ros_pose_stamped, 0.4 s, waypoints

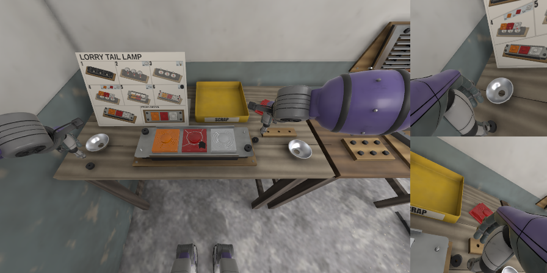R 463 -221 93, 0 1 -100, 92 -39 0, 37, tips 15 21 125, 23 73 125, 6 73 125, -10 40 66. L 358 418 92, 0 0 -100, -67 -74 0, 36, tips 15 -21 124, 23 -73 126, 6 -72 125, -10 -40 66. Base. Head 0 54. Camera 112 0 512, 58 0 -81, 0 -100 0
right_pose: {position: {x: 0.4629, y: -0.2206, z: 0.0928}, orientation: {x: -0.834, y: -0.551, z: -0.003, w: 0.004}}
right_gripper: {position: 0.0367}
right_thumb: {thumb_x: 0.0148, thumb_y: 0.0210, thumb_z: 0.1247}
right_index: {index_x: 0.0234, index_y: 0.0727, index_z: 0.1253}
right_middle: {middle_x: 0.0062, middle_y: 0.0729, middle_z: 0.1255}
right_ring: {ring_x: -0.0100, ring_y: 0.0404, ring_z: 0.0658}
left_pose: {position: {x: 0.3577, y: 0.4185, z: 0.0919}, orientation: {x: 0.933, y: -0.359, z: -0.001, w: 0.000}}
left_gripper: {position: 0.0360}
left_thumb: {thumb_x: 0.0149, thumb_y: -0.0214, thumb_z: 0.1240}
left_index: {index_x: 0.0235, index_y: -0.0726, index_z: 0.1256}
left_middle: {middle_x: 0.0060, middle_y: -0.0721, middle_z: 0.1250}
left_ring: {ring_x: -0.0100, ring_y: -0.0404, ring_z: 0.0659}
base: {forward: 0.0000, left: 0.0000, turn_left: 0.000}
head: {pan: -0.001, tilt: 0.948}

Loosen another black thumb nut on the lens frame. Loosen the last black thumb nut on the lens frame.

right_pose: {position: {x: 0.4512, y: -0.2100, z: 0.0917}, orientation: {x: -0.979, y: -0.202, z: -0.002, w: -0.001}}
right_gripper: {position: 0.0366}
right_thumb: {thumb_x: 0.0147, thumb_y: 0.0212, thumb_z: 0.1248}
right_index: {index_x: 0.0235, index_y: 0.0726, index_z: 0.1255}
right_middle: {middle_x: 0.0065, middle_y: 0.0735, middle_z: 0.1259}
right_ring: {ring_x: -0.0100, ring_y: 0.0404, ring_z: 0.0659}
left_pose: {position: {x: 0.3776, y: 0.3852, z: 0.0912}, orientation: {x: 0.732, y: -0.681, z: -0.001, w: 0.002}}
left_thumb: {thumb_x: 0.0150, thumb_y: -0.0211, thumb_z: 0.1240}
left_index: {index_x: 0.0234, index_y: -0.0732, index_z: 0.1256}
left_middle: {middle_x: 0.0060, middle_y: -0.0721, middle_z: 0.1249}
left_ring: {ring_x: -0.0100, ring_y: -0.0405, ring_z: 0.0657}
base: {forward: 0.0001, left: -0.0001, turn_left: 0.000}
head: {pan: -0.001, tilt: 0.946}
